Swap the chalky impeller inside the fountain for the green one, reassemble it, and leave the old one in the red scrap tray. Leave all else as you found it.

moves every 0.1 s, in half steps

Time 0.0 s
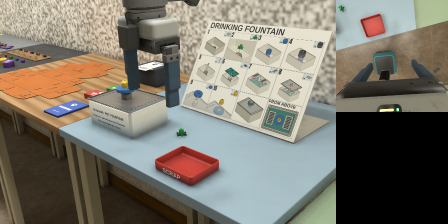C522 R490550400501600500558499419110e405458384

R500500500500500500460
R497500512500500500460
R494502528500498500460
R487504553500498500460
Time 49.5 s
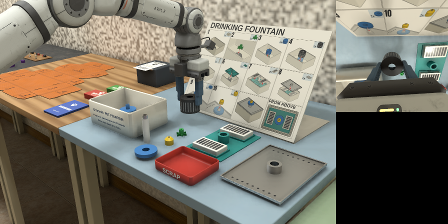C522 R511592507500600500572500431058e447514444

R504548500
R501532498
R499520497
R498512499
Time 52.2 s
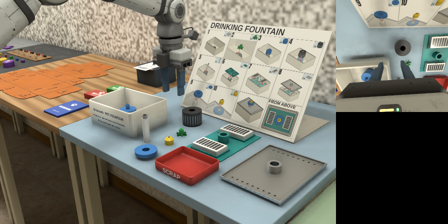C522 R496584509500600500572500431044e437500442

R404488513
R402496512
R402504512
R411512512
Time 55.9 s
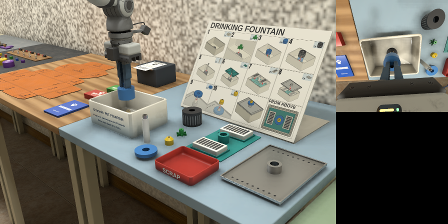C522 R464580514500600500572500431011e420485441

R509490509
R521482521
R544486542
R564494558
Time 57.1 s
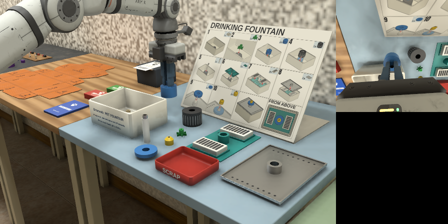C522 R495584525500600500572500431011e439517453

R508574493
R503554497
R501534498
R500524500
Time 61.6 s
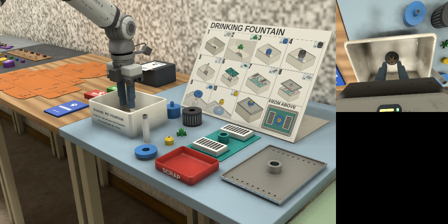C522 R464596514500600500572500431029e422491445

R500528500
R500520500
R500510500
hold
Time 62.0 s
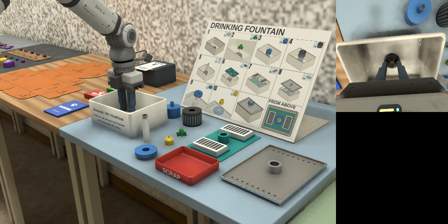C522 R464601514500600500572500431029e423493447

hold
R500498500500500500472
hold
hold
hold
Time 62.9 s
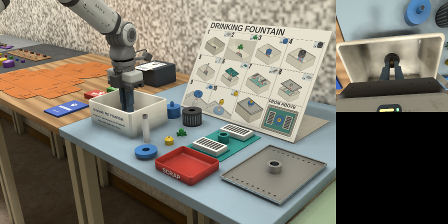C522 R464599514500600500572500431013e423493446

R502454495
R509438484
R521434463
R534442441
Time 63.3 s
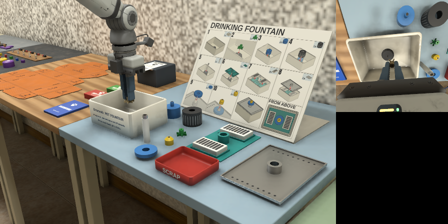C522 R466588510500600500572500431013e422487441

R545458421
R549474412
R552486410
R553492408
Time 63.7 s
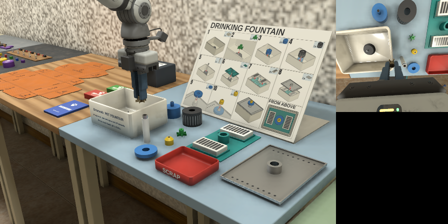C522 R476582492500600500572501431013e424479429

R553498408
R553500408
R553502408
R551502407
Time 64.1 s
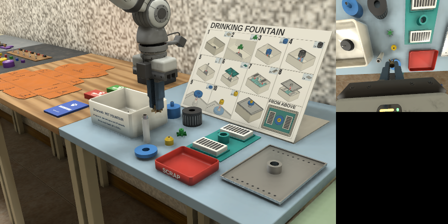C522 R490582469499600500573500431013e428476419

R551506407
R552512410
R552522411
R548534414
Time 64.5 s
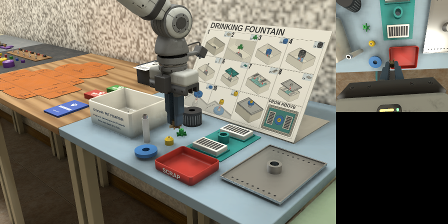C522 R499585451499600500573500431013e433475411

R540544428
R529554452
R516550474501500498500
R505538489
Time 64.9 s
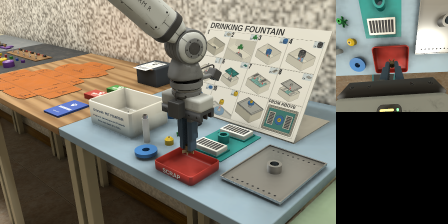C522 R506596439500600500573500431013e441479408

R500520496
hold
R500500500
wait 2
R499512502
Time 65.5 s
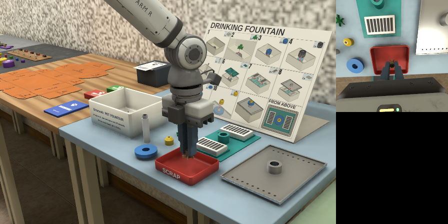C522 R506598439500600500573500431013e442480408

R500526500
R500530500
R500528500
R500522500
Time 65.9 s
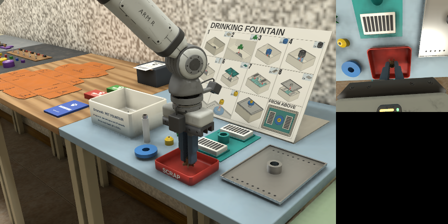C522 R506603439500600500573500431013e444483409

R500516500
R498508499
hold
hold
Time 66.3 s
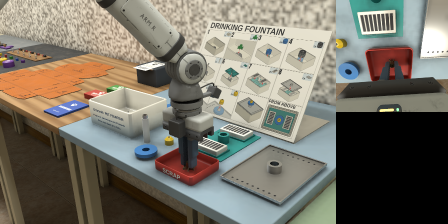C522 R506606439500600500573500431013e445484410

R500502500
hold
hold
R500502500500500500516
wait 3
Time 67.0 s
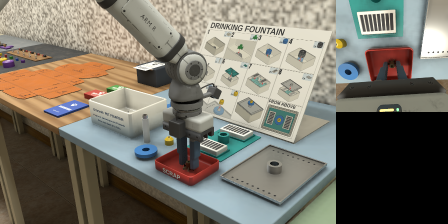C522 R506606439500600500573500431028e445484410

hold
hold
R500492500
R500478500
R499468511
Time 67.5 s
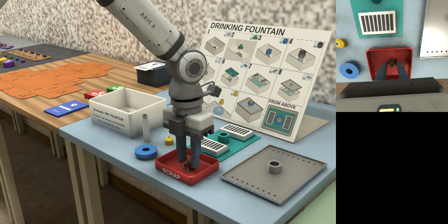C522 R506604439500600500573500431029e444483410

R498470528
R497476554
R496484580
R497490598
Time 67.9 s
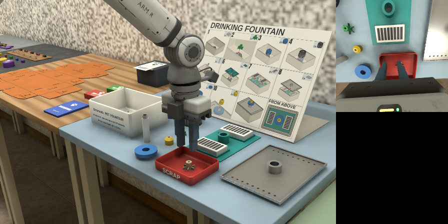C522 R506599450500600500573500431029e442483414

R496492604
R496492606
R495492608
R496496599
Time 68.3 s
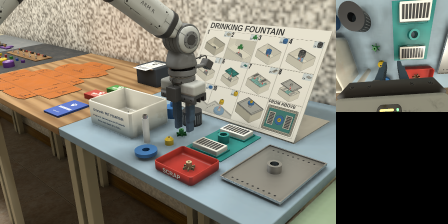C522 R505597470500600500573500431029e442490426

R497502582
R497510556
R497516530
R499514511
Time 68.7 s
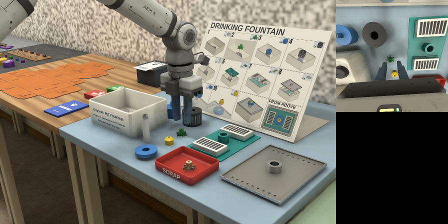C522 R504599487500600500572500431029e443496433

R501506503
R500500500500500500500
hold
hold
R496516500
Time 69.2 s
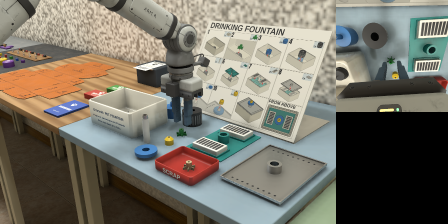C522 R504600487500600500572500431029e443497433

R493532501
R493534501
R497526501
R498514499
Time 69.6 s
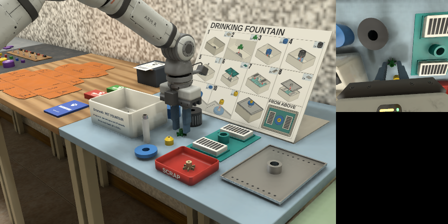C522 R503606487500600500572500431029e444499435

R500504500
hold
R500498500500500500472
hold
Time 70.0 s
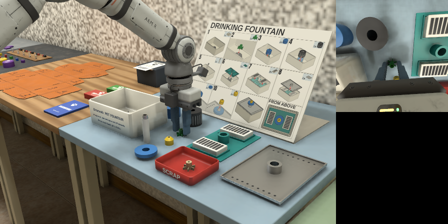C522 R503607487500600500572500431029e444500435

hold
hold
hold
hold
R500496500
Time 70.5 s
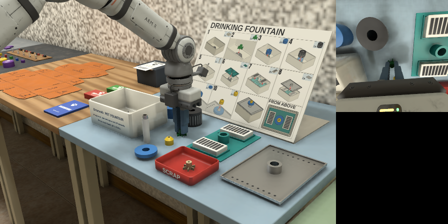C522 R503607487500600500572500431012e444500435

R500482500
R497464501
R491440505
R484424510
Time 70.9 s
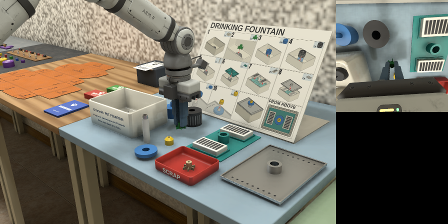C522 R503599488500600500572500431012e442496434

R468422523
R449432534
R432452544
R421472552
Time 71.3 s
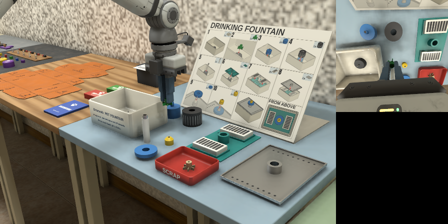C522 R492585495500600500572500431012e434489434

R418492555
R415508556
R418518555
R422524550
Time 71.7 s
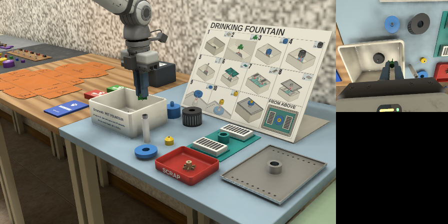C522 R474586507500600500572500431012e425487439

R438534540
R456540528
R478536514
R491524505
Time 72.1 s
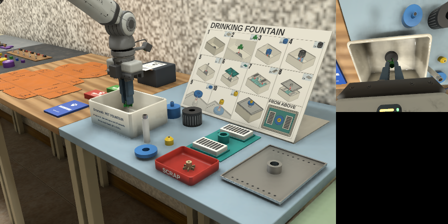C522 R464593513500600500572500431012e422490444

R498512499
hold
hold
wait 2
R500502500
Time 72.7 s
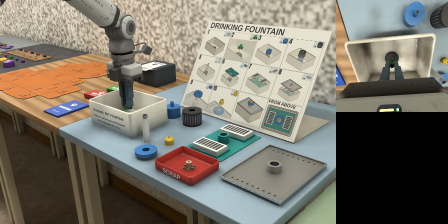C522 R464595514500600500572500431012e422491445

R499504502
R499508502
R500508500
R501508498
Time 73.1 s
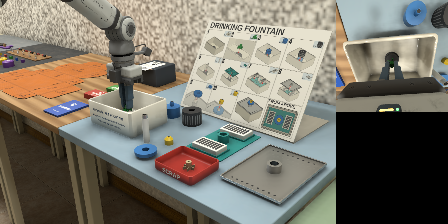C522 R464597514500600500573500431012e422492446

R500508500
R500510500
R500510500
R500510500
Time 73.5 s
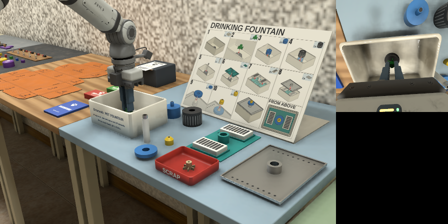C522 R464599514500600500573500431012e423492446

R500508500
R500508500
R500508500
R500508500
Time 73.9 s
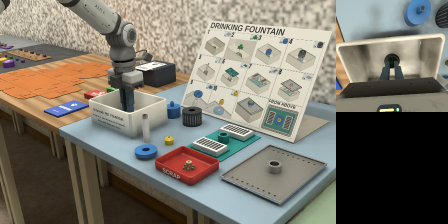C522 R464600514500600500572500431012e423493447

hold
R500500500
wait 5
R500500500500500500516
hold
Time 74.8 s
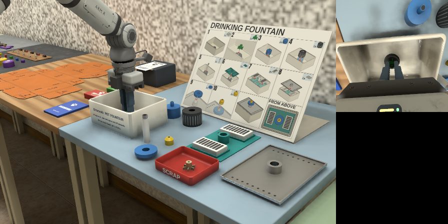C522 R464601514500600500573500431013e423493447

hold
hold
hold
R498488499
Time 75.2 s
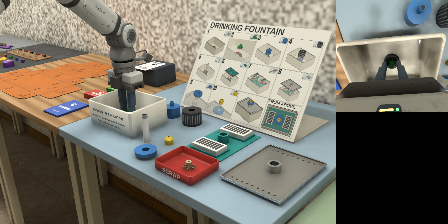C522 R464601514500600500573500431028e423493447

R500474500
R508456502
R520444505
R541446512
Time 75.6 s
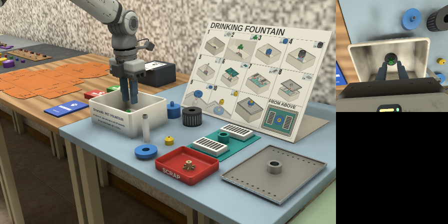C522 R467591515500600500572500431028e423491445

R563456520
R581470526
R589482527
R587498527
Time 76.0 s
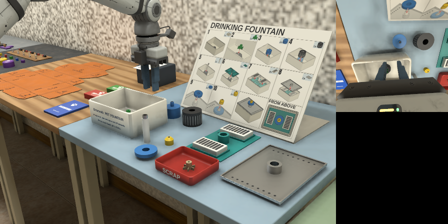C522 R482585519500600500572500431028e431500447

R582512527
R565526521
R540536514
R519534507
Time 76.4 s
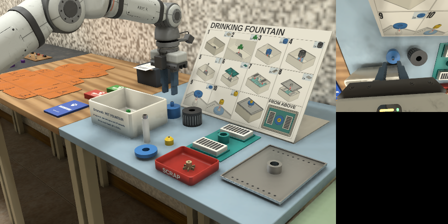C522 R496590524500600500572500431028e439517452

R508524502
R502514501
hold
hold
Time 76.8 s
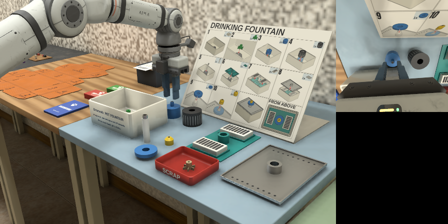C522 R497594524500600500572500431028e440519453

hold
hold
R501516498
R502530496
R500534496
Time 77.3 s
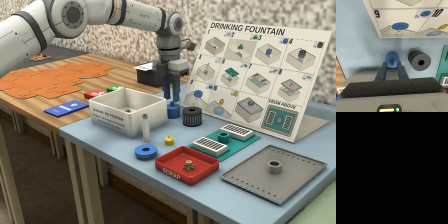C522 R497596524500600500572500431028e441520453

R499526497
hold
R500504500
R500500500500500500472
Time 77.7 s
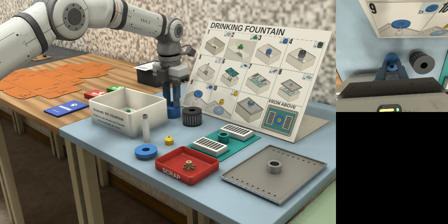C522 R497600524500600500572500431028e441521453

hold
hold
hold
hold
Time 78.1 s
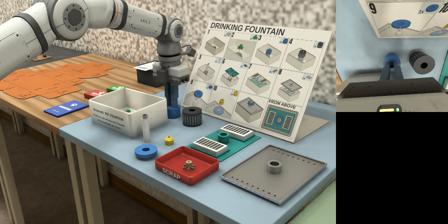C522 R497600524500600500572500431011e441521453

hold
R500496500
R500482500
R500462500
R496438500
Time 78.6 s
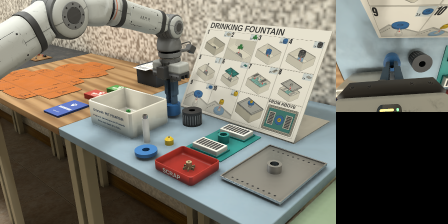C522 R498597524500600500572500431011e441520453

R488420503
R472416509
R456426515
R436452519
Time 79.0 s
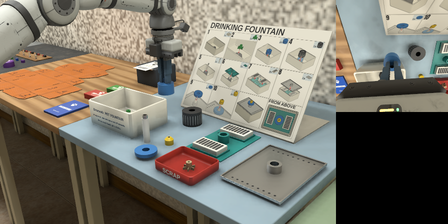C522 R493581525500600500572500431011e436512452

R419478518
R414494496
R417500469
R427506447
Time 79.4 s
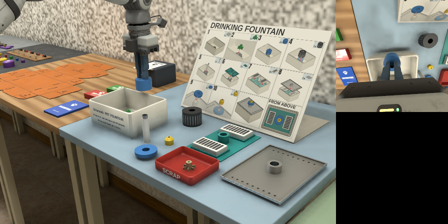C522 R474577525500600500572500431011e426497449

R441514438
R460532449
R476546467
R487544485
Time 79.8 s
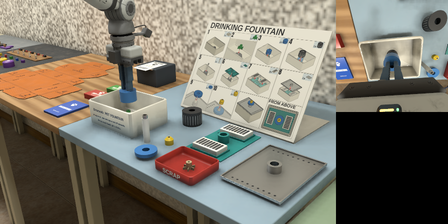C522 R464584514500600500572500431011e420487442

R495530496
R499514497
hold
hold
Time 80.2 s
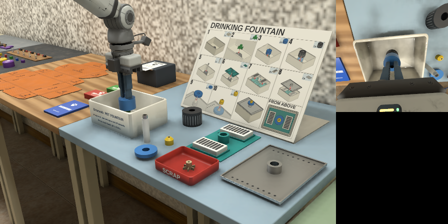C522 R464588514500600500572500431011e421488443

hold
hold
R500508500
R500518500
R500524500
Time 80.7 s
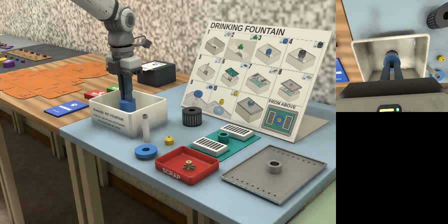C522 R464590514500600500572500431011e421489444

R500524500
R498522499
R499518497
hold
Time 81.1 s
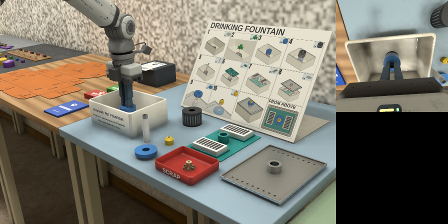C522 R464595514500600500573500431011e422491445

R500502500
hold
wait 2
R500506500
R500512500
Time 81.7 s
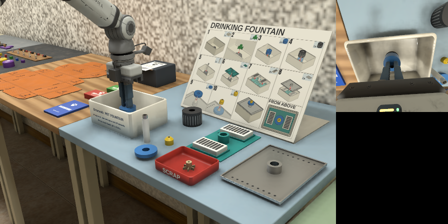C522 R464596514500600500573500431011e422491445

R500516500
R500516500
R501520498
R501526498
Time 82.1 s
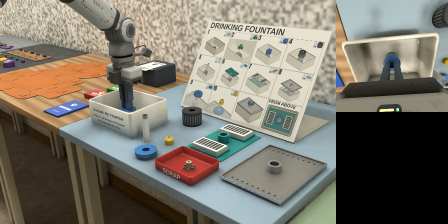C522 R464597514500600500573500431011e422492446

hold
hold
hold
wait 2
R499514497
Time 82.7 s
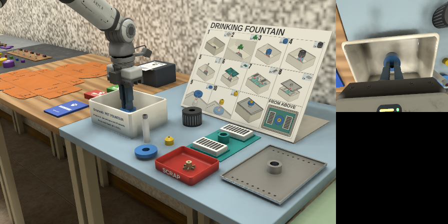C522 R464597514500600501572500431011e422492446

R499506497
R501498498
R501494498
hold
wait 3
